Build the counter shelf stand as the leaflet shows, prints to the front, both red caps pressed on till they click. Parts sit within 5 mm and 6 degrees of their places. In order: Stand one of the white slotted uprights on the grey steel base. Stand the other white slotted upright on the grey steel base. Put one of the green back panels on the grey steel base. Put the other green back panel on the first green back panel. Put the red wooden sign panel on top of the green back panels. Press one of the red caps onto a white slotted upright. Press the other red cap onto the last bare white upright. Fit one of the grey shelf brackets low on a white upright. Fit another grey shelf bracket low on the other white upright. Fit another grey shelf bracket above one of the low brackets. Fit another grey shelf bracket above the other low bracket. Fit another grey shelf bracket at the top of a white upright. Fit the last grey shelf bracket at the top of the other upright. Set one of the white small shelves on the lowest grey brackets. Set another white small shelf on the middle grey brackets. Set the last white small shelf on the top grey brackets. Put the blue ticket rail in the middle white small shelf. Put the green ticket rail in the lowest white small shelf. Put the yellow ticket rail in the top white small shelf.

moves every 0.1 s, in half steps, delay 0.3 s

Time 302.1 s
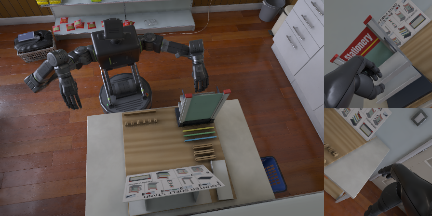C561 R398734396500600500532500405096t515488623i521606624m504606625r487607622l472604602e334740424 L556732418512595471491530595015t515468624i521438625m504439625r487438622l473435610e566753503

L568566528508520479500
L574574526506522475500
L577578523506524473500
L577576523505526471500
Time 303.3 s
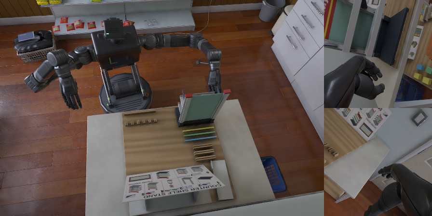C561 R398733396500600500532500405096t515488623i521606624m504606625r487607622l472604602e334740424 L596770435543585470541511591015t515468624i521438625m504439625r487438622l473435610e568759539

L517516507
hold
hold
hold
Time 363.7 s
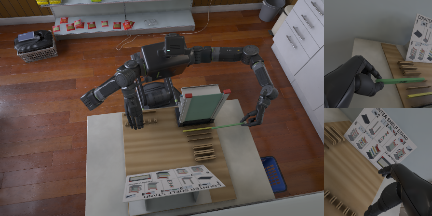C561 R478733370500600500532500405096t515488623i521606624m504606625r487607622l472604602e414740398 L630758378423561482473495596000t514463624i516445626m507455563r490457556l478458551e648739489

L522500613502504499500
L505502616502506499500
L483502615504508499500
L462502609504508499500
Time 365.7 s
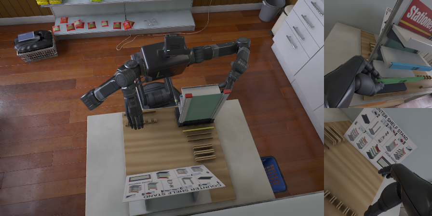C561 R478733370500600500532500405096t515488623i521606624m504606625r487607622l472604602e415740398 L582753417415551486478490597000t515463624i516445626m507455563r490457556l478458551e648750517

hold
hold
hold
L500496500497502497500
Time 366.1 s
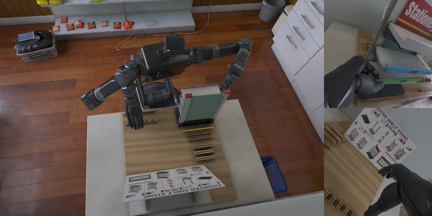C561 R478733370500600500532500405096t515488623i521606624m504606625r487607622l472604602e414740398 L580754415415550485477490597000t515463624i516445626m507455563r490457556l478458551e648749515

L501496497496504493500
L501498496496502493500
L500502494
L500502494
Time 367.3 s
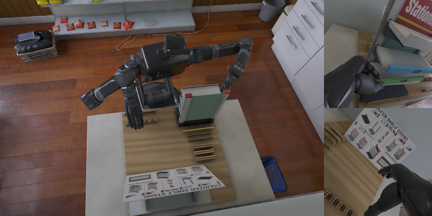C561 R478733370500600500532500405096t515488623i521606624m504606625r487607622l472604602e414740398 L580756413417553485478494597000t516463624i516446626m507455563r490457556l478458551e648748514

L496498501503500489500
hold
hold
Lt501490497i502510496
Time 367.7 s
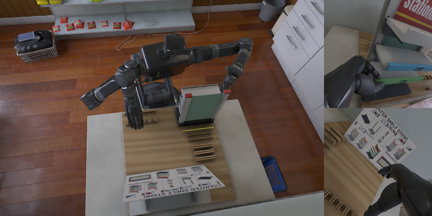C561 R478733370500600500532500405096t515488623i521606624m504606625r487607622l472604602e414740398 L580757413420559485478494597000t515463624i516446626m507455563r490457556l478458551e648746512

Lt500497499i500503499
L499496503t500501500i500499500
Lt500501500i500499500
Lt500502500i500498500
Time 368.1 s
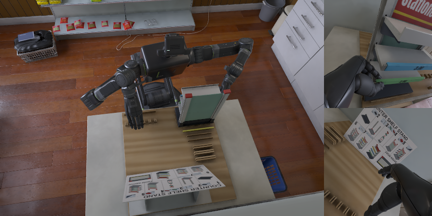C561 R478733370500600500532500405096t515488623i521606624m504606625r487607622l472604602e414740398 L580757413422560486478494597000t515463624i516446625m507455563r490457556l478458551e648746512

Lt500502500i499498500
Lt500503500i499496500
Li499496500m500500502r500501502l500501501
Lt501500500m500501505r500500504l500502504
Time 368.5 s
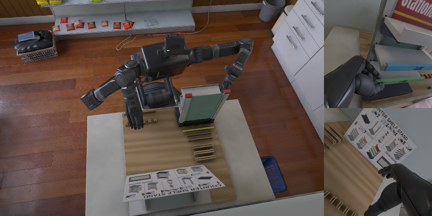C561 R478733370500600500532500405096t515488623i521606624m504606625r487607622l472604602e414740398 L580757413422560486478494597002t515466624i516444626m507455563r490457556l478458551e648746512

Lm500503506r500501503l501503504
Li500499500m500501506r500503504l501501505
Lm500500505r500502504
Lm500500502r500501503
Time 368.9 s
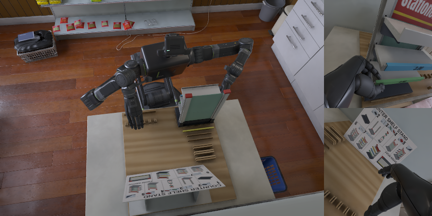C561 R478733370500600500532500405096t515488623i521606624m504606625r487607622l472604602e414740398 L580757413422560486478494597005t515467624i515440626m507456566r490458559l478460553e648746512

Lm500500501l500500501
Lr500500501
hold
hold
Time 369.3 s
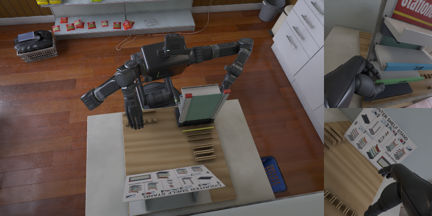C561 R478733370500600500532500405096t515488623i521606624m504606625r487607622l472604602e414740398 L580757413422560486478494597004t515467624i516439626m507457571r490460563l478461557e648746512

L505492503
L509486503
L521480506m500500501r500500501l501500501
L532480506m500500502r500500502
L545480508l500500501
L554482510m499499502l500500501
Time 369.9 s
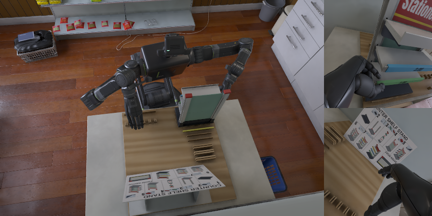C561 R478733370500600500532500405096t515488623i521606624m504606625r487607622l472604602e414740398 L582755414422560486478494597004t515467624i516439626m507457572r490460564l478461558e648746513

L554484512
L554488512r500500501
L564492504501502497500
L575500490503502497500
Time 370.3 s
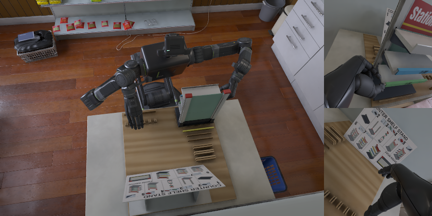C561 R478733370500600500532500405096t515488623i521606624m504606625r487607622l472604602e414740398 L591752415421560485478494597004t515467624i516439626m506457574r490460565l478461559e648749516

L568512457503502497500
L551526424503502497500e511466437
L527534403503502497500e509462419
L508538396501502497500e505468408
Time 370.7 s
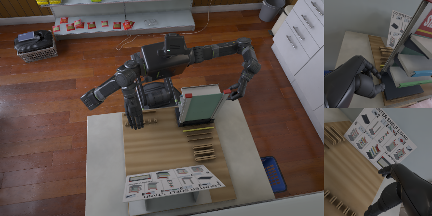C561 R478733370500600500532500405096t515488623i521606624m504606625r487607622l472604602e414740398 L606752413422561487479493597005t515467624i516439626m506456574r490460566l479461559e648749516

L484540400501502497500
L466544410
L448542426501500497500
L438542445
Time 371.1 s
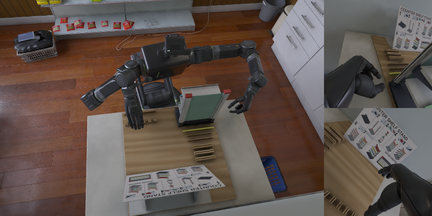C561 R478733370500600500532500405096t515488623i521606624m504606625r487607622l472604602e415740398 L609760392423563490481491598004t515467624i516439626m506456574r490460566l479461559e649742498

L438540464501500497500
L444534478
L458528488
L469520495
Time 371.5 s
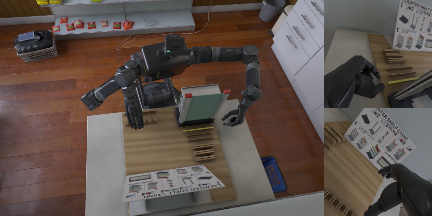C561 R478733370500600500532500405096t515488623i521606624m504606625r487607622l472604602e415740398 L600768381423564492482491598004t515467624i516439626m506456574r490460566l479461559e648739487

L485512499
hold
hold
hold
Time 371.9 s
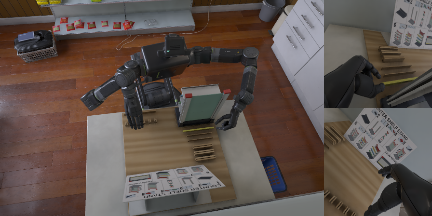C561 R478733370500600500532500405096t515488623i521606624m504606625r487607622l472604602e415740398 L592774378424564492481491598004t515467624i516439626m506456574r490460566l479461559e646738482

L492504503
L485512501498500501500
L479520499
L477524499
L479520501
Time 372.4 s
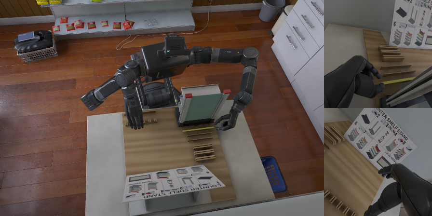C561 R478733370500600500532500405096t515488623i521606624m504606625r487607622l472604602e415740398 L590775378424564491481491598004t515467624i516439626m506456574r490460566l479461559e646738481

L485512501
L492506501
hold
hold
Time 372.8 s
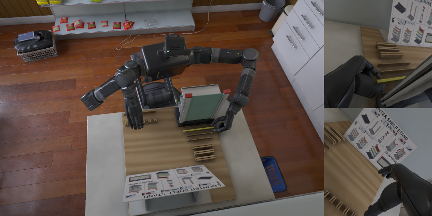C561 R478733370500600500532500405096t515488623i521606624m504606625r487607622l472604602e415740398 L587779377424564491481491598004t515467624i516439626m506456574r490460566l479461559e646738479

hold
Lt500495500i501506500
hold
Lt500495500i501506500
Lt500499500i500504500
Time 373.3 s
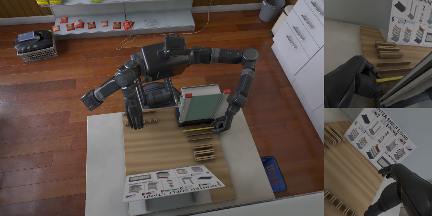C561 R478733370500600500532500405096t515488623i521606624m504606625r487607622l472604602e415740398 L586780377424564491481491598003t515466624i516440626m506456574r490460566l479461559e646738479

Lt500495498i500506498m500500499r500500499
Lt500490496i501511495m501500497r500500497l500500498
Lt501486495i502513494l501500497
Lm500500497r500500497
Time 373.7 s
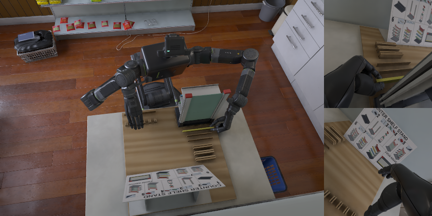C561 R478733370500600500532500405096t515488623i521606624m504606625r487607622l472604602e415740398 L586780377424564491481491598000t515464625i516444627m506456574r490460566l479461559e646738479

Lm500500497r500500497l501499498
Lm500500497r500500497l501500498
Lm500500497r500500497l500500498
hold
Lm500500497r500499497l500500498
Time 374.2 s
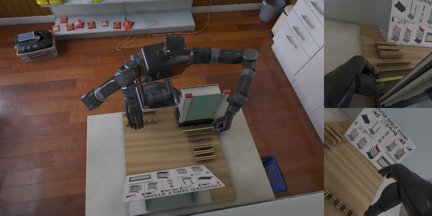C561 R478733370500600500532500405096t515488623i521606624m504606625r487607622l472604602e415740398 L586780377424564491481491598000t515463624i516445625m506456569r490460561l479460555e646738479

hold
L498492501m500500497l500499498
L499484503
L503472503m500499497r499499499e501504502
Re497498503 L509464503e504502505
L523456505r500499499l500499499
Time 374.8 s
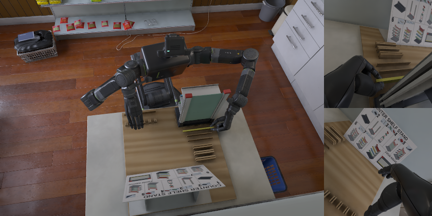C561 R478733370500600500532500405096t515488623i521606624m504606625r487607622l472604602e415740398 L586779377424564491481491598000t515463624i516445625m506456565r490460558l478459552e646738479

L536450507
L544456506498500501500
L549460501499498503500r500498499
L565460498497496505500
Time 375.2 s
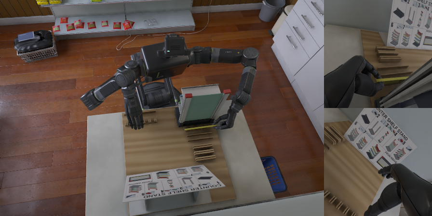C561 R478733370500600500532500405096t515488623i521606624m504606625r487607622l472604602e414740398 L590771378424564491481491598000t515462624i516445625m507455563r490459557l478458551e646738482

L582456498497494505500
L597452502496492508500
L603450506497490509500
L606448514497490509500
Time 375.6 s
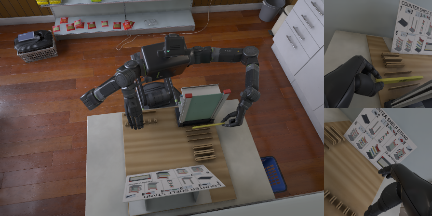C561 R478733370500600500532500405096t515488623i521606624m504606625r487607622l472604602e414740398 L603763377422562488479492597000t515462624i516445625m507455563r490457556l478458551e647739485

L603446525499490509500
L596444542499492509500
L586444556500494506500
L572442573499496504500
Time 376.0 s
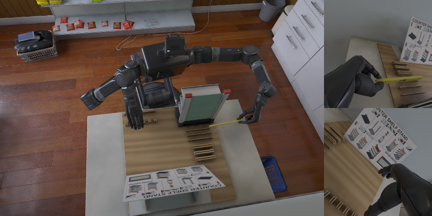C561 R478733370500600500532500405096t515488623i521606624m504606625r487607622l472604602e414740398 L624753379420556482473492596000t515462624i516445625m507455563r490457556l478458551e648739489

L556442587501498504500
L541444598503500503500
L526444605
L510448606504504501500
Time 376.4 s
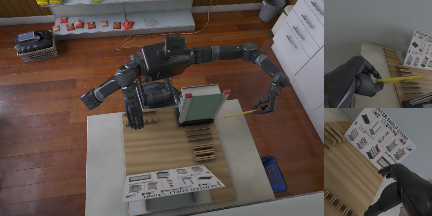C561 R478733370500600500532500405096t515488623i521606624m504606625r487607622l472604602e414740398 L640742393418553479470491595000t515462624i516445625m507455563r490457556l478458551e649740497

L495448607
L478448604504506499500
L457448600504506499500
L436450586502506499500
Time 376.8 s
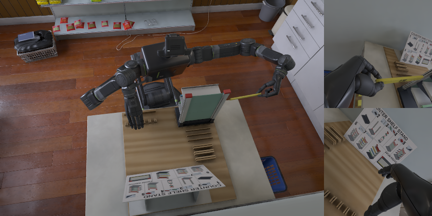C561 R478733370500600500532500405096t515488623i521606624m504606625r487607622l472604602e414740398 L643731414417553481471489595000t515462624i516445625m507455563r490457556l478458551e648742509

L415454568502506499500
L397460540500506500500
L387464514498506501500
L381472491
